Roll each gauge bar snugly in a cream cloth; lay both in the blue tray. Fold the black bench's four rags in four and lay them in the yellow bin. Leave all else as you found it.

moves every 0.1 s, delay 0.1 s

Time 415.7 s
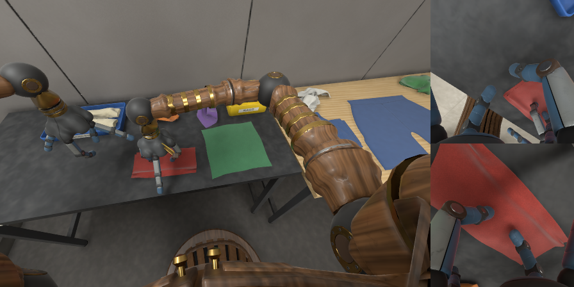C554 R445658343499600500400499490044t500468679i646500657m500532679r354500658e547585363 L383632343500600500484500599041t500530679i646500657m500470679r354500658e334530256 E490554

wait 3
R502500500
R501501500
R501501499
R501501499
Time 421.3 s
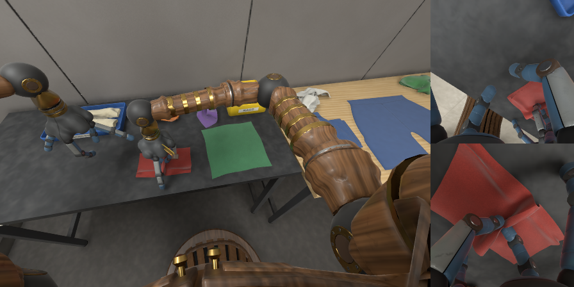C554 R444660343499600500400500490001t500491678i620500674m499512677r380500674e547586363 L383632343500600500484500599041t500530679i646500657m500470679r354500658e334530256 E490554

Ri506500496r494500496
Ri506500496r494500496
Ri506500496r493500496
Ri507500496m501492495r493500496
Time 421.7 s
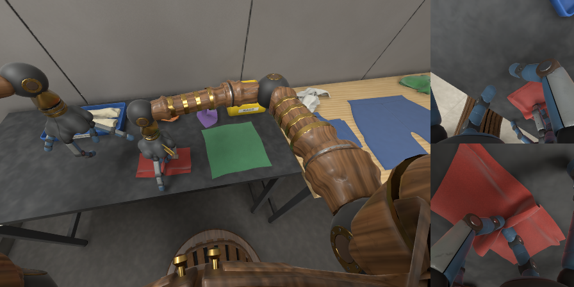C554 R444660343499600500400499490001t500492677i628500670m499512677r373500670e547586363 L383632343500600500484500599041t500530679i646500657m500470679r354500658e334530256 E490554

Ri506500496r494500496
Ri505500496r496500497
Ri504500497r496500497
Ri505500496r496500496
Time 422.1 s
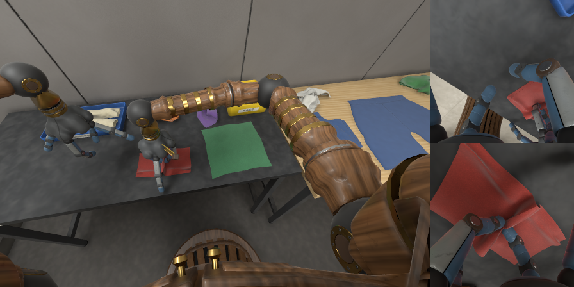C554 R444660343499600500400499490001t500493677i635500665m499513676r365500665e547586363 L383632343500600500484500599041t500530679i646500657m500470679r354500658e334530256 E490554

R501499499i505500496r496500496
R501496499m501492495r496500496
R501492499
R501487499
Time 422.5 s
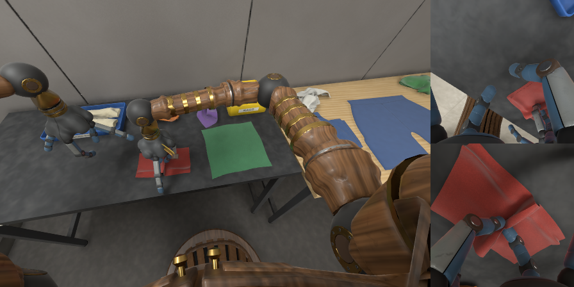C554 R444659343499600500400499490001t500493677i640500661m499514676r362500661e547586363 L383632343500600500484500599041t500530679i646500657m500470679r354500658e334530256 E490554

R501482499m501492495
R501479499
R501479499500499499500
R501478499e497485502
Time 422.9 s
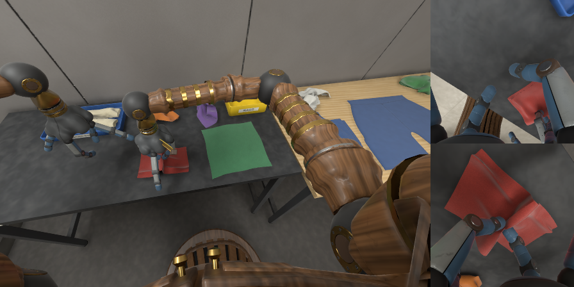C554 R444650343500600500401500490001t500494676i640500661m499515676r362500661e547581364 L383632343500600500484500599041t500530679i646500657m500470679r354500658e334530256 E490554

R501478499
R501477499
R501477499
R501478499
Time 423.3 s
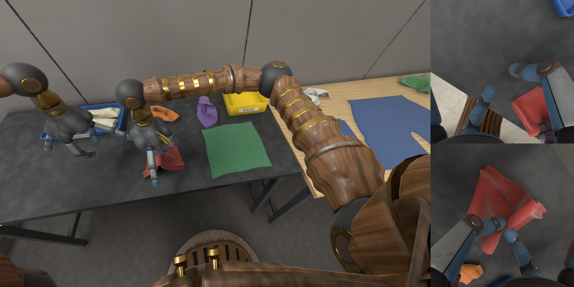C554 R444640343500600500401500489001t500494676i640500661m499515676r362500661e546575364 L383632343500600500484500599041t500530679i646500657m500470679r354500658e334530256 E490554

R501478499
R501478499m501492495
R501478499e496488500
R501478500e497487500
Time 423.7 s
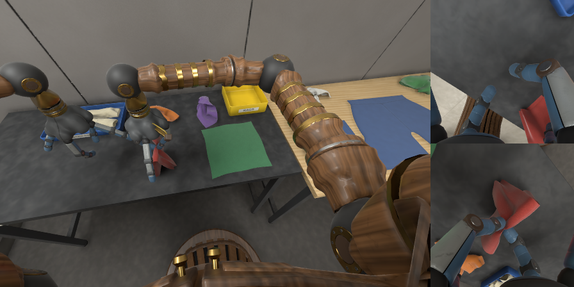C554 R444631342500600500401500489001t500494676i640500661m499515676r362500661e546572364 L383632343500600500484500599041t500530679i646500657m500470679r354500658e334530256 E490554

R501478499e497488500
R501481499e497490500
R501485499e497492500
R501488499
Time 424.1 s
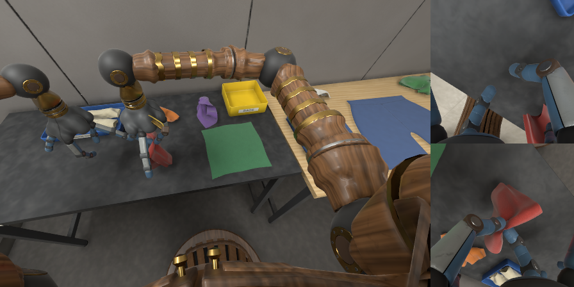C554 R444622342500600500401500489001t500495676i640500661m499515676r362500661e545565365 L383632343500600500484500599041t500530679i646500657m500470679r354500658e334530256 E490554

R502492500
R502496499
hold
R501499499
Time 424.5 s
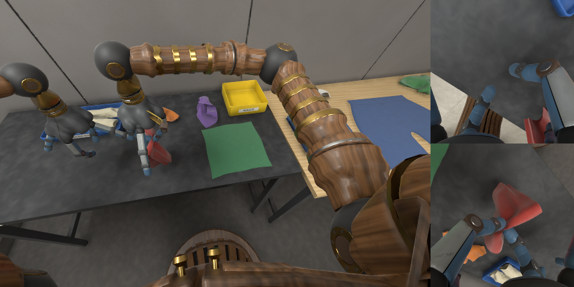C554 R444620342500600500401500489001t500495676i640500661m499515676r362500661e545564365 L383632343500600500484500599041t500530679i646500657m500470679r354500658e334530256 E490554

hold
hold
hold
hold
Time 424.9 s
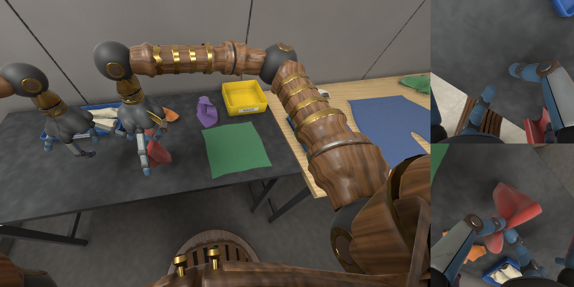C554 R444620342500600500401500489001t500495676i640500661m499515676r362500661e545564365 L383632343500600500484500599041t500530679i646500657m500470679r354500658e334530256 E490554

hold
hold
hold
hold
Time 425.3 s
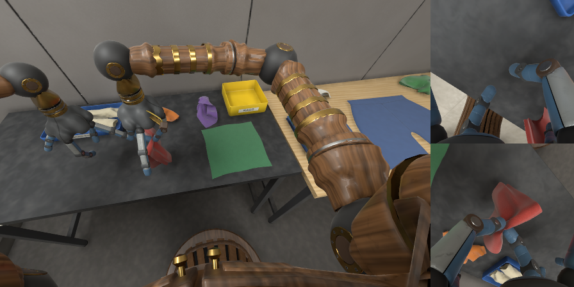C554 R444620342500600500401500489001t500495676i640500661m499515676r362500661e545564365 L383632343500600500484500599041t500530679i646500657m500470679r354500658e334530256 E490554

hold
hold
hold
hold
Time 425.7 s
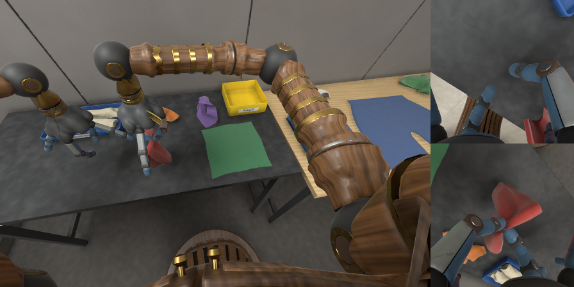C554 R444620342500600500401500489001t500495676i640500661m499515676r362500661e545564365 L383632343500600500484500599041t500530679i646500657m500470679r354500658e334530256 E490554

hold
R505498503500502500500
R510497507500504500500
R515496511500505500500
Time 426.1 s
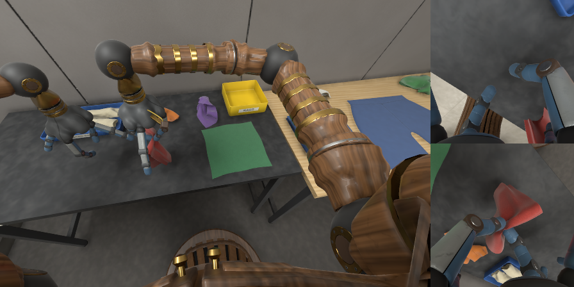C554 R446620344500600500400500492001t500495676i640500661m499515676r362500661e547564365 L383632343500600500484500599041t500530679i646500657m500470679r354500658e334530256 E490554

R518495513500506500500
R520493515500508500500
R521493516500508500500e522497501
R522493517500508500500e521494500
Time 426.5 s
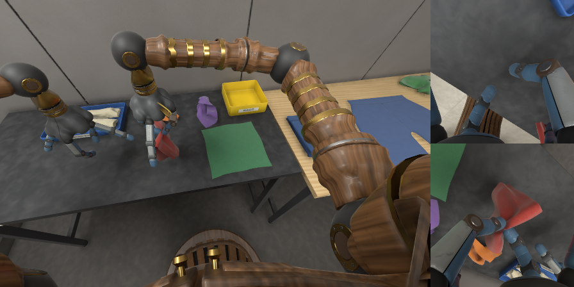C554 R454618351500600500400500503001t500495676i640500661m500515676r362500661e556564365 L383632343500600500484500599041t500530679i646500657m500470679r354500658e334530256 E490554

R522493518500508500500e522494500
R522493517500508500500e523484498
R522493517500508500500e523479498
R522494517500508499500e521490498
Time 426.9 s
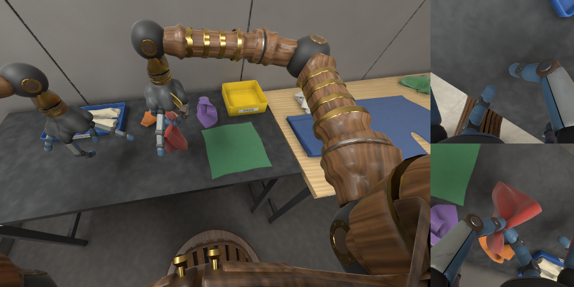C554 R463615358500600500401500514001t500495676i640500661m500515676r362500661e564558365 L383632343500600500484500599041t500530679i646500657m500470679r354500658e334529256 E490554

R522492518500509500500e521492497
R522495517500509500500e521498497
R522493518501508500500
R521494518501508500500
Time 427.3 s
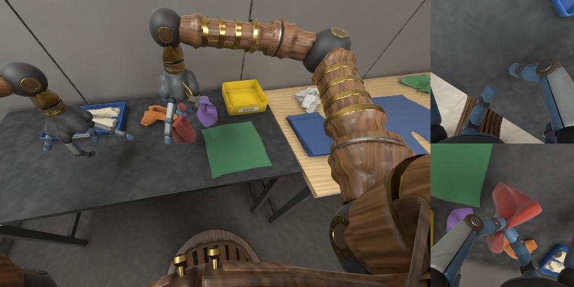C554 R472612366500600500404500527001t500495676i640500661m500515676r362500661e574555363 L383631343500600500484500599041t500530679i646500657m500470679r354500658e334530256 E490554

R521496519500508500500
R520496520501508500500
R520497520502509500500
R519497520502509501500e516498496
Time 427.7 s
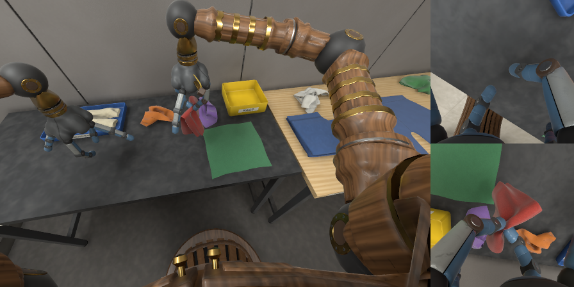C554 R481611375500600501408500539001t500495676i640500661m500515676r362500661e582555362 L383632343500600500484500599041t500530679i646500657m500470679r354500658e334530256 E490554

R519497520502509501500e515499496
R519498521502508501500e514500496
R519498521502508501500m500492495e514501496
R519498521502509501500e513500496
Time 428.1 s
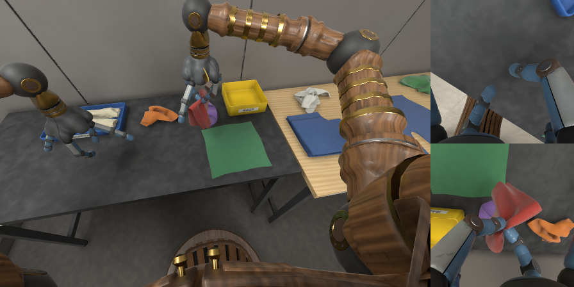C554 R490610386498600504415497553001t500495676i640500661m500515676r362500661e591555359 L383632343500600500484500599041t500530679i646500657m500470679r354500658e334530256 E490554

R519498521502509501500e512500496
R519498521501508501500e509501497
R518498521501508501500e509502497
R518499520502509501500e508500497
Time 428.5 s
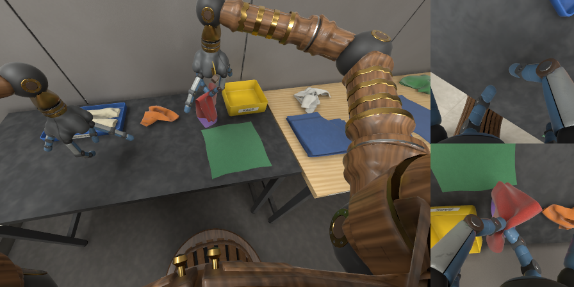C554 R496609395498600505422495562001t500495675i640500661m500516675r362500661e596555358 L383632343500600500484500599041t500530679i646500657m500470679r354500658e334530256 E490554

R519499521502509501500
R519497521502508501500
R519498521502508501500
R519498521502509501500
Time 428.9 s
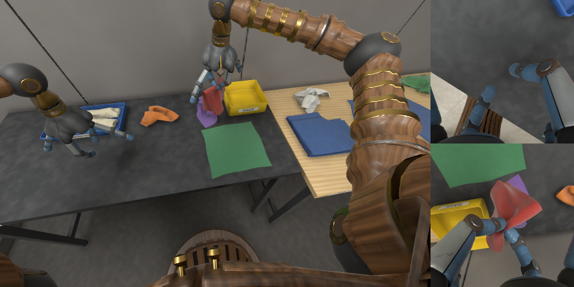C554 R504609404497600508431492572001t500495675i640500661m501516675r362500661e600555356 L383632343500600500484500599041t500530679i646500657m500470679r354500658e334530256 E490554

R518498521502509501500
R518498521502508501500
R519498521502508501500e506499497
R519498520502509501500e504498498
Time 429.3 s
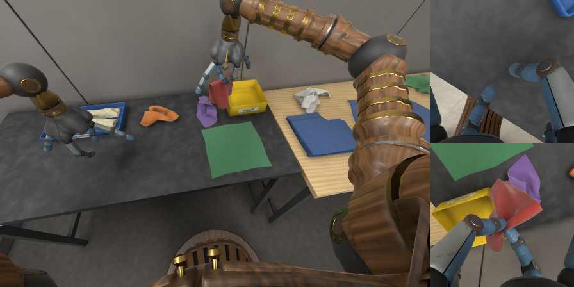C554 R512608414497599510441490580001t500496675i640500661m501516675r362500661e603555355 L383632343500600500484500599041t500530679i646500657m500470679r354500658e334530255 E490554

R519498520502509501500e504500498
R518499521502509501500e502500499
R518498521502509501500m499492495
R518498521503508501500
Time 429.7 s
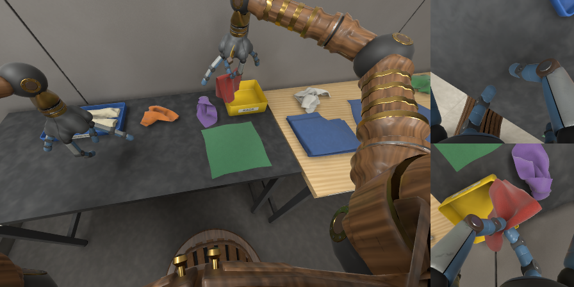C554 R521608425497599513455487588001t500496675i640500661m501516675r362500661e606554353 L383632343500600500484500599041t500530679i646500657m500470679r354500658e334530255 E490554

R519498521503508501500
R518498521502509501500m499493496
R517499521502509501500
R516500522503508501500
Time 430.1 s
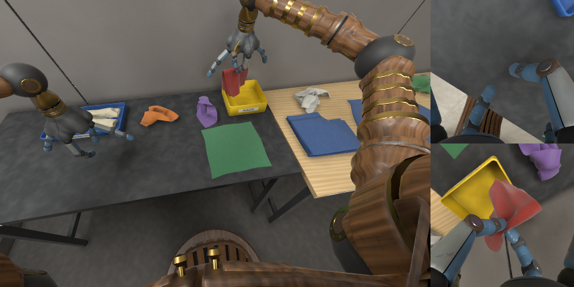C554 R529608435497599516467484593001t500496675i640500661m501517675r362500661e606555353 L383632343500600500484500599041t500530679i646500657m500470679r354500658e334530255 E490554

R515500523503507501500e494500503
R513500524503506501500e492503504
R512501524504505502500e494509504
R511504524505506502500e494511504
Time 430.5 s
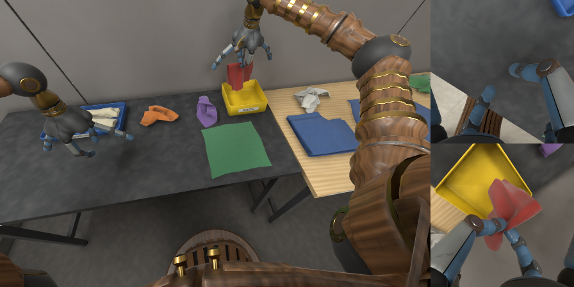C554 R535608447497598520476479595001t500496675i640500661m501517675r362500661e605557354 L383632343500600500484500599041t500530679i646500657m500470679r354500658e334530255 E490554

R510508523505506502500e492510505
R507514518504504501500e493511504
R505519513503502501500e495514503
R503524507503501501500e498516503
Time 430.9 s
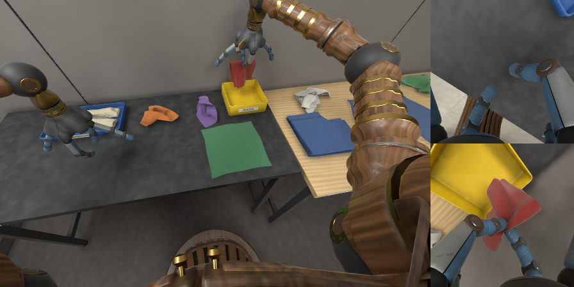C554 R537613455496597525483475595001t500497675i640500661m501517675r362500661e603560355 L383631343500600500484500599041t500530679i646500657m500470679r354500658e334530255 E490554

R502527503e499515502
R501523500
R501520499501500500500
R500512500
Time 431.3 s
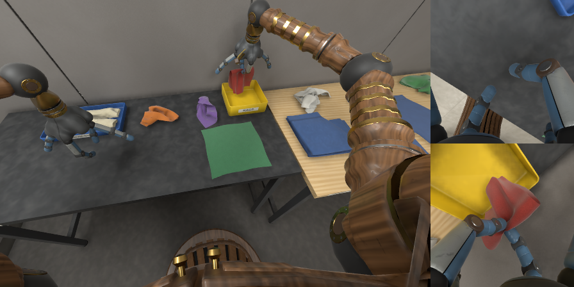C554 R538625457496596527483473595001t500497675i640500661m501517675r362500661e604567354 L383632343500600500484500599041t500530679i646500657m500470679r354500658e334530255 E490554

R500509499
hold
hold
hold
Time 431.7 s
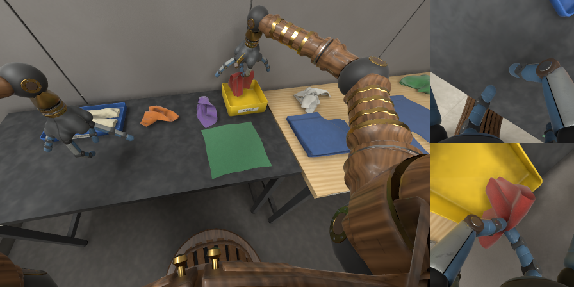C554 R538628457496596527483473595001t500497675i640500661m501517675r362500661e604569354 L383632343500600500484500599041t500530679i646500657m500470679r354500658e334530255 E490554

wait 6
R501500499
R501501497
R502502495499500500500
R503504493
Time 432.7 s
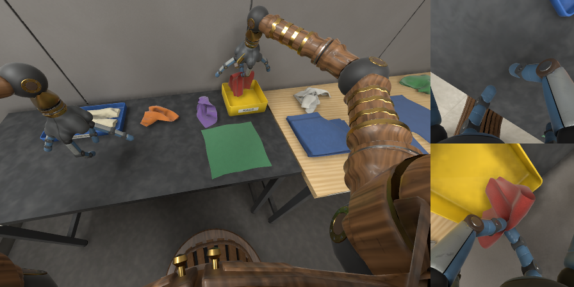C554 R538628456496596527483473595001t500497675i640500661m501517675r362500661e604569354 L383632343500600500484500599041t500530679i646500657m500470679r354500658e334530255 E490554

R503506492499500500500
R503507490498500500500
R503506489497500500500
R503506489497500500500
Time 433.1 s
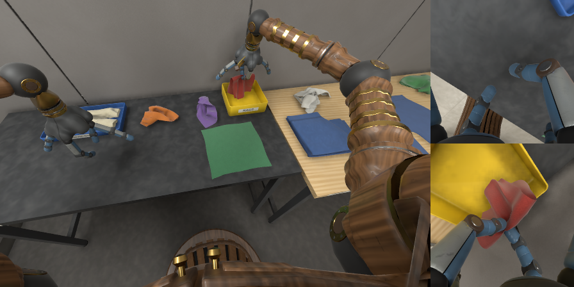C554 R539631453496597525483475595001t500497675i640500661m501517675r362500661e606571353 L383632343500600500484500599041t500530679i646500657m500470679r354500658e334530255 E490554

R503507489497500499500
R503507489497500499500e499502500
R502506489497500500500
R502505489497500500500
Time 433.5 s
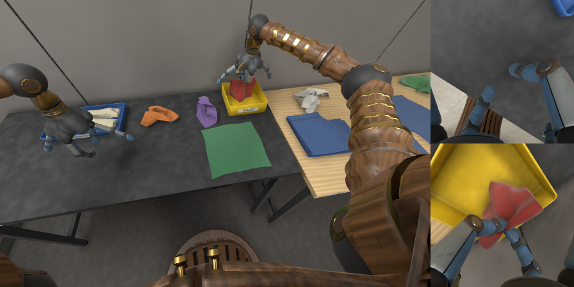C554 R540634449497598521483479596001t500497675i640500661m501517675r362500661e608572353 L383632343500600500484500599041t500530679i646500657m500470679r354500658e334530255 E490554

R502506489497500500500
R502505490
R502504492498500499500
R502502494
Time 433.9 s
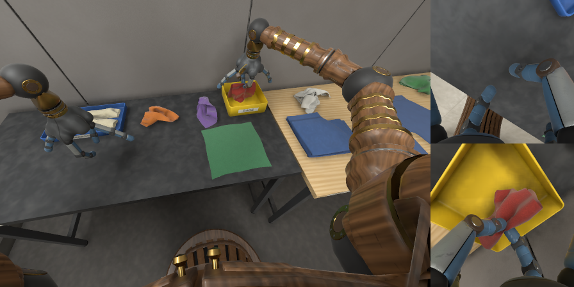C554 R541638444497599517483483597001t500497675i640500661m501517675r362500661e609574352 L383632343500600500484500599041t500530679i646500657m500470679r354500658e333530256 E490554

R501501496499500500500
R501501497
R501500498
hold
